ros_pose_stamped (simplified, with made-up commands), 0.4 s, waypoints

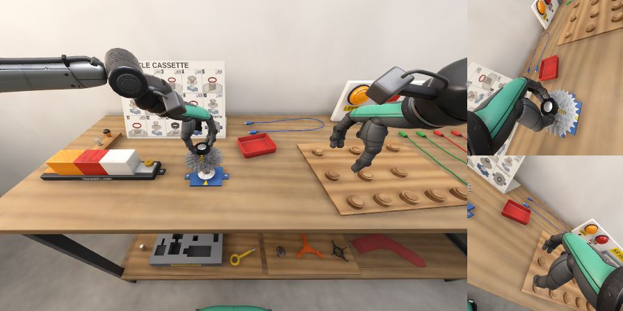R 411 -244 1053, 0 -1 -100, 100 0 0, 60, tips 15 9 124, 24 84 125, 6 85 125, -10 40 66, -22 39 59. L 492 88 1013, 1 0 -100, -73 69 0, 34, tips 15 -22 124, 23 -71 125, 6 -70 125, -10 -43 56, -22 -42 50. Base. Head 0 33. Camera 157 1 1275, 74 0 -67, 0 -100 0
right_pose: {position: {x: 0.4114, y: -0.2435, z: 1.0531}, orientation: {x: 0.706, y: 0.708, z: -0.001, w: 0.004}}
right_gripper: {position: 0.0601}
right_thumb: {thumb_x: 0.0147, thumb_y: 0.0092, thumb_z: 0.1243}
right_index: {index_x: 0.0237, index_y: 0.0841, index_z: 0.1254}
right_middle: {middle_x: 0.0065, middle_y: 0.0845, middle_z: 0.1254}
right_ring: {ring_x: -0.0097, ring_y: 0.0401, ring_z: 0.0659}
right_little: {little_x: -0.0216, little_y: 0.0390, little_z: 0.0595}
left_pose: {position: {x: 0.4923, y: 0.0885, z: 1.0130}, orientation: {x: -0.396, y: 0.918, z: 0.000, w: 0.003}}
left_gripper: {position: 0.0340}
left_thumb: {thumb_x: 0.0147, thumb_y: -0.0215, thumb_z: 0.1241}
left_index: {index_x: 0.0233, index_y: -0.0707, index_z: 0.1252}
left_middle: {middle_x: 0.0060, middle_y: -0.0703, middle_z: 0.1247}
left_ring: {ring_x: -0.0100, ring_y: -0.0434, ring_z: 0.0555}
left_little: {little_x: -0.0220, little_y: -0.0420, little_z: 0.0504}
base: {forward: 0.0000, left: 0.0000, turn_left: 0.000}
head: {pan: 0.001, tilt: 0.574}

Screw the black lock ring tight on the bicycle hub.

right_pose: {position: {x: 0.4112, y: -0.2443, z: 1.0531}, orientation: {x: 0.706, y: 0.708, z: 0.000, w: 0.004}}
right_gripper: {position: 0.0605}
right_thumb: {thumb_x: 0.0149, thumb_y: 0.0095, thumb_z: 0.1243}
right_index: {index_x: 0.0236, index_y: 0.0840, index_z: 0.1254}
right_middle: {middle_x: 0.0064, middle_y: 0.0841, middle_z: 0.1254}
right_ring: {ring_x: -0.0097, ring_y: 0.0401, ring_z: 0.0660}
right_little: {little_x: -0.0212, little_y: 0.0390, little_z: 0.0588}
left_pose: {position: {x: 0.4918, y: 0.0861, z: 1.0129}, orientation: {x: -0.008, y: 1.000, z: -0.001, w: -0.002}}
left_gripper: {position: 0.0190}
left_thumb: {thumb_x: 0.0182, thumb_y: -0.0491, thumb_z: 0.1159}
left_index: {index_x: 0.0216, index_y: -0.0556, index_z: 0.1213}
left_middle: {middle_x: 0.0060, middle_y: -0.0570, middle_z: 0.1200}
left_ring: {ring_x: -0.0101, ring_y: -0.0437, ring_z: 0.0554}
left_little: {little_x: -0.0217, little_y: -0.0420, little_z: 0.0503}
base: {forward: -0.0002, left: -0.0001, turn_left: 0.000}
